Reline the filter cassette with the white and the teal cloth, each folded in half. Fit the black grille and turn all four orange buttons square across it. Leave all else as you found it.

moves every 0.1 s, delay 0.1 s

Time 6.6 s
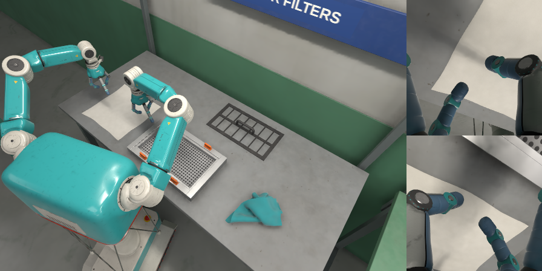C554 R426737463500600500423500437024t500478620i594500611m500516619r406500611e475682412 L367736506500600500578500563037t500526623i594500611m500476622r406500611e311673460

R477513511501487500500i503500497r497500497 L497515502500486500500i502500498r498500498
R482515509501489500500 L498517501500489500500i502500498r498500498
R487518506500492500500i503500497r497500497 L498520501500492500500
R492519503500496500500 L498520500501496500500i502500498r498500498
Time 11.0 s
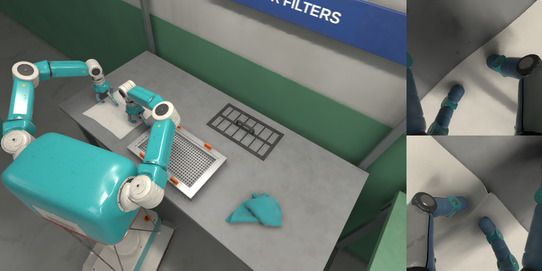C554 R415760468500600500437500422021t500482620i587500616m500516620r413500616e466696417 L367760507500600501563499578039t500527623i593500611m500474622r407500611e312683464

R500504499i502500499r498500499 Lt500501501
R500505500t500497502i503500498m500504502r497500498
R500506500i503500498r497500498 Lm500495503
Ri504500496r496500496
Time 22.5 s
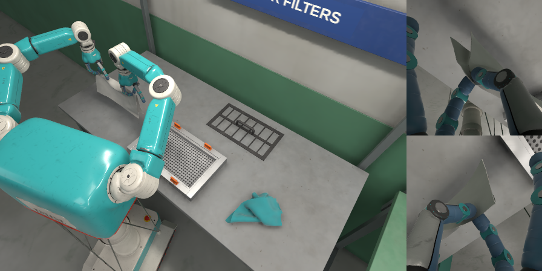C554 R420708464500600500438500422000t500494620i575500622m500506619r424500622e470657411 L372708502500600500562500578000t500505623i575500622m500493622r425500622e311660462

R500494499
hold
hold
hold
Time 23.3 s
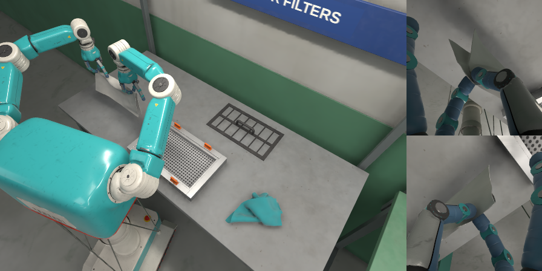C554 R421706463500600500438500422000t500494620i575500622m500506619r424500622e470655410 L373706502500600500562500578000t500505623i575500622m500493622r425500622e312659461

hold
hold
hold
hold
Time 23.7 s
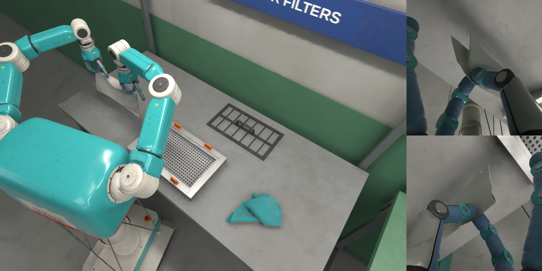C554 R421706463500600500438500422000t500494620i575500622m500506619r424500622e470655410 L373706502500600500562500578000t500505623i575500622m500493622r425500622e312659462

hold
hold
hold
hold
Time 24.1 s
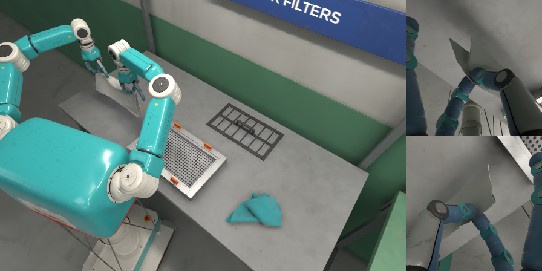C554 R421706463500600500438500422000t500494620i575500622m500506619r424500622e470655410 L373706502500600500562500578000t500505623i575500622m500493622r425500622e312659462

hold
hold
hold
B501500495
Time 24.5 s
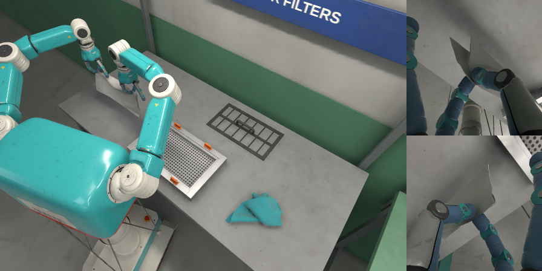C554 R421706463500600500438500422000t500494620i575500622m500506619r424500622e470655410 L373706502500600500562500578000t500505623i575500622m500493622r425500622e312659462

B503500483
B507500465
R501499499 L502499499 B510498450
B511497441
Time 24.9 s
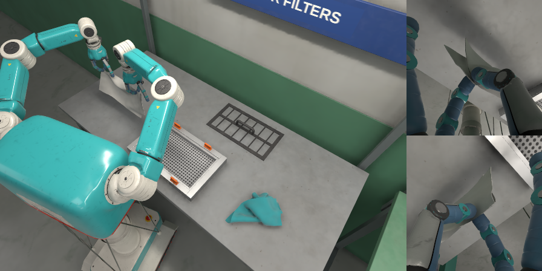C554 R428705463500600500432500426000t500494620i575500622m500506619r424500622e473655408 L383705504500600500568500574000t500505623i575500622m500493622r425500622e317659467

R502500500 B512495437
L500498499 B513493441
B512490452
B510487465
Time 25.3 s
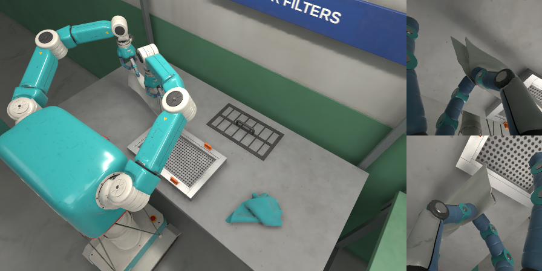C554 R452706457500600500418500443000t500494620i575500622m500506619r424500622e483655393 L417705507500600500582500557000t500505623i575500622m500493622r425500622e344659484

R498498500 B507485478
L498498499 B504484494
R496497499 L496498499
hold
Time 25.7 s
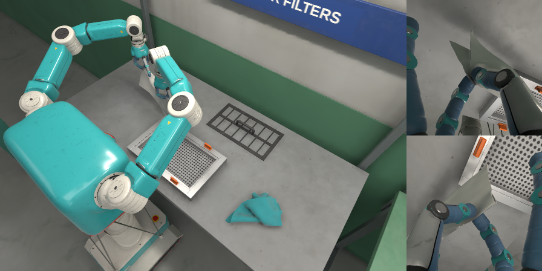C554 R460706456500600500414500449000t500494620i575500622m500506619r424500622e487655388 L428706508500600500586500552000t500505623i575500622m500493622r425500622e357659492

hold
R501499499
hold
hold
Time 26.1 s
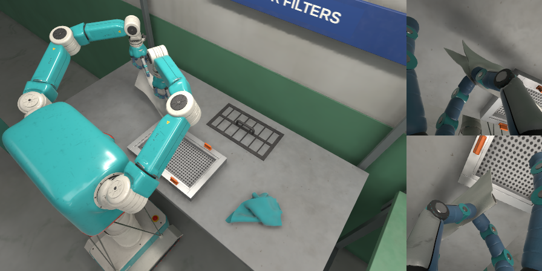C554 R459706456500600500415500448000t500494620i575500622m500506619r424500622e487655389 L427706508500600500585500552000t500505623i575500622m500493622r425500622e356659491

L499498499
hold
hold
hold
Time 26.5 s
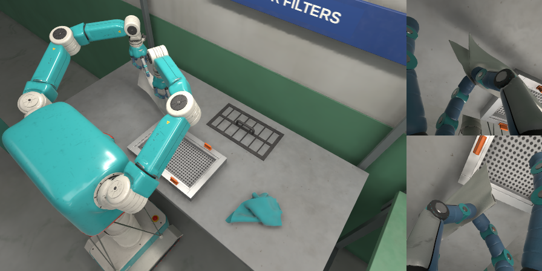C554 R459706456500600500415500448000t500494620i575500622m500506619r424500622e487655389 L427706508500600500585500552000t500505623i575500622m500493622r425500622e356659491

B500500500
hold
hold
hold
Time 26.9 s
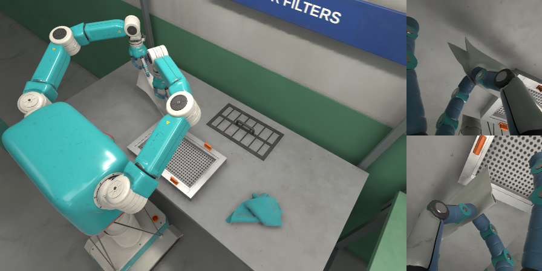C554 R459706456500600500415500448000t500494620i575500622m500506619r424500622e487655389 L427706508500600500585500552000t500505623i575500622m500493622r425500622e356659491

hold
hold
hold
hold
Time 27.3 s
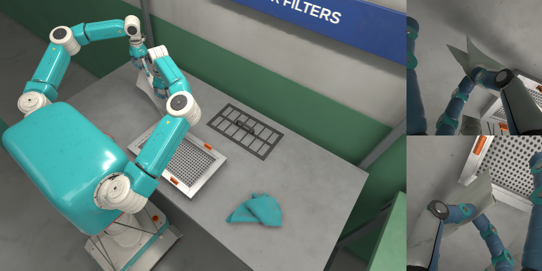C554 R459706456500600500415500448000t500494620i575500622m500506619r424500622e487655389 L427706508500600500585500552000t500505623i575500622m500493622r425500622e356659491

hold
hold
hold
hold
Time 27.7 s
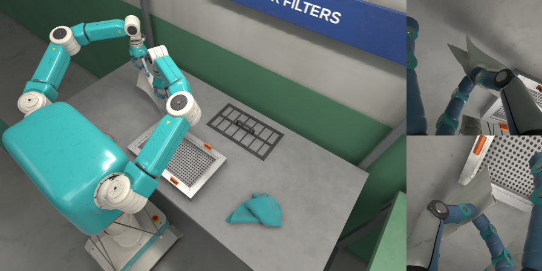C554 R459706456500600500415500448000t500494620i575500622m500506619r424500622e487655389 L427706508500600500585500552000t500505623i575500622m500493622r425500622e356659491

hold
hold
hold
hold
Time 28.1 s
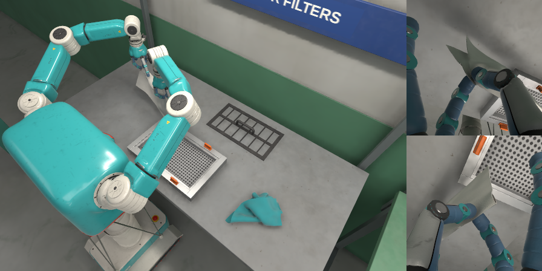C554 R459706456500600500415500448000t500494620i575500622m500506619r424500622e487655389 L427706508500600500585500552000t500505623i575500622m500493622r425500622e356659491

hold
hold
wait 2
R511499494501498499500 L508499491500498499500
R525500487501496499500 L519500482501496499500
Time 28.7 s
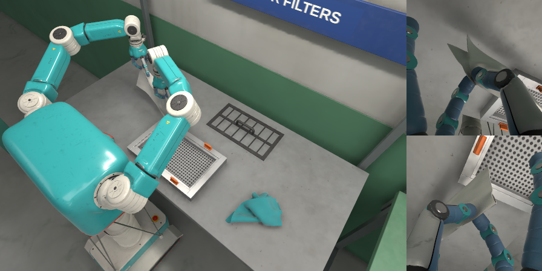C554 R459706456500600500415500448000t500494620i575500622m500506619r424500622e487655389 L427706508500600500585500552000t500505623i575500622m500493622r425500622e356659491

R538500481501495499500 L529500473502495499500
R545501477501494498500 L535500469502494498500
R547501476502493498500 L536500467502493498500
R548501476502493498500 L536500467502493498500
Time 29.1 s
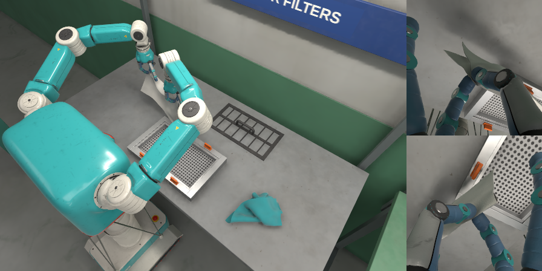C554 R474706449502600502419503442000t500494620i575500622m500506619r424500622e498655380 L438706498502600502581497558000t500505623i575500622m500493622r425500622e364659489

R548500476502493498500 L537500467502493498500
R548501476501493497500 L537500467502493497500
R548501476501493497500 L537500466502493497500
R548501476502493498500 L536500466501493497500
